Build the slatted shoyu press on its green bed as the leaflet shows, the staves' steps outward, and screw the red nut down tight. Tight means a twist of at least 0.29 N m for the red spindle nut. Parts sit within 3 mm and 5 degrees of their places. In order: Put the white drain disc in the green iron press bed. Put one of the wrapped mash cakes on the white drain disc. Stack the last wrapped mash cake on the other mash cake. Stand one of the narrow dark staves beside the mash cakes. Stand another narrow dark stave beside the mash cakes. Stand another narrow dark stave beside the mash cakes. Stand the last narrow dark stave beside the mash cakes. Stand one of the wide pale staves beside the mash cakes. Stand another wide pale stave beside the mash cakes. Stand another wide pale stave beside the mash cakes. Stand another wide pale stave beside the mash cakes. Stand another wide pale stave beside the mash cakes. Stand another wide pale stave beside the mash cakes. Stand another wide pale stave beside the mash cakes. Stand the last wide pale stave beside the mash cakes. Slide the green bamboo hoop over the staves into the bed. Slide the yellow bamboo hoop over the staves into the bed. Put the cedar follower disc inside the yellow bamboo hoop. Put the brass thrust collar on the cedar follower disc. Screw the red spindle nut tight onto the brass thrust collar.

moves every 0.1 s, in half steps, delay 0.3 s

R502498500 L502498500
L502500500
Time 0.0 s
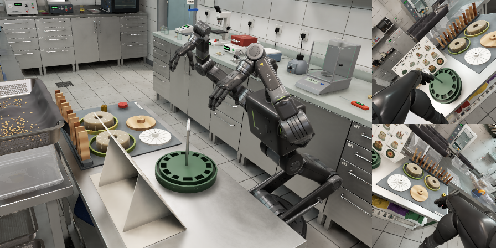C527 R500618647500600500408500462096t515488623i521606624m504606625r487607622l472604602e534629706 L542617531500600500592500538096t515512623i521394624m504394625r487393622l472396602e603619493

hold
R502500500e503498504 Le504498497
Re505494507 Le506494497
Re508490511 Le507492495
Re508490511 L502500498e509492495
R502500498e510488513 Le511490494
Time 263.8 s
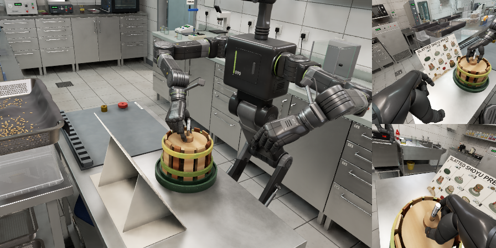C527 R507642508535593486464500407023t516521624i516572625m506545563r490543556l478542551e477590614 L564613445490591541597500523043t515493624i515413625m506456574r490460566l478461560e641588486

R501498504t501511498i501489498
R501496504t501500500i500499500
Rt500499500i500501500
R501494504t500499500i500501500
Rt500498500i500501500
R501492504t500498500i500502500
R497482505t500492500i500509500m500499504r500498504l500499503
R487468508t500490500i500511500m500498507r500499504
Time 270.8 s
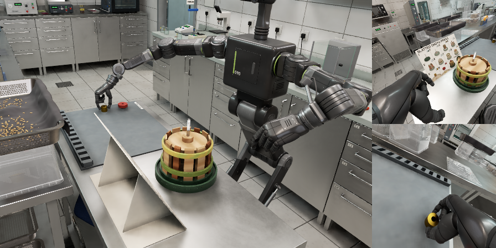C527 R393677646509598481409500459020t515522624i515570626m506543575r490540566l479539560e478601690 L564613445490591541597500523043t515493624i515413625m506456574r490460566l478461560e641588486

Rt501515496i503483495m500500497r500500497l500500498
Rt502521493i504477492l500500497
R502488502m500500497r500500497l501500497
R502470500t502522494i503477493m500500497r500500497
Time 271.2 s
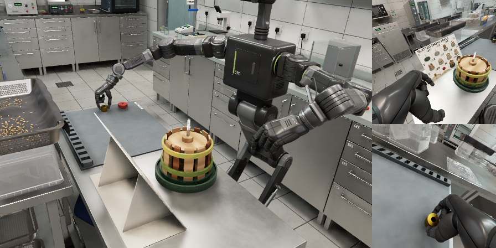C527 R393677646509598481409500459017t515524625i515568626m506544574r490540566l479539559e478601690 L564613445490591541597500523043t515493624i515413625m506456574r490460566l478461560e641588486

R505442493m500500497r500500497l501501498
R516412482m500500497r500500497l500500498
R537404459500496500500e515452534
R561424429500492500500m500500497r500501497l500500498e519460532
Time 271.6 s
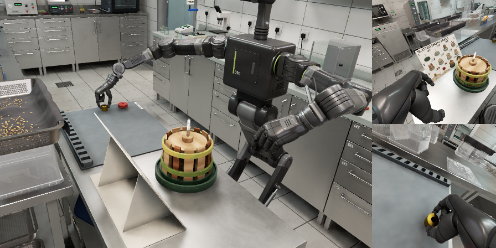C527 R393677646509598481409500459015t515525624i516566625m506544571r490540562l479539556e478600691 L564613445490591541597500523043t515493624i515413625m506456574r490460566l478461560e641588486

R580446406500488500500e511474521
R585458397500488500500m500500497l500501498
R585458395500488498500
R583460396500490498500m500501498r500501499l500501499
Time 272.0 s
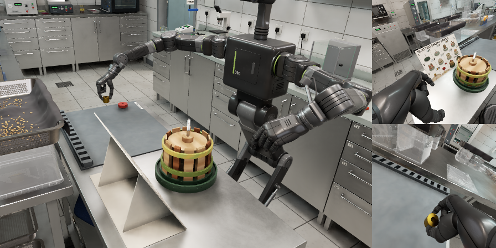C527 R400660638509598481410500456015t515524624i516566626m507544567r490540559l479539554e481592697 L564613445490591541597500523043t515493624i515413625m506456574r490460566l478461560e641588486

R585460395498490498500
R585460397498488500500
R585458397500488500500m500501499r499501499l500501499e477488467
R585460395500488500500e474486459
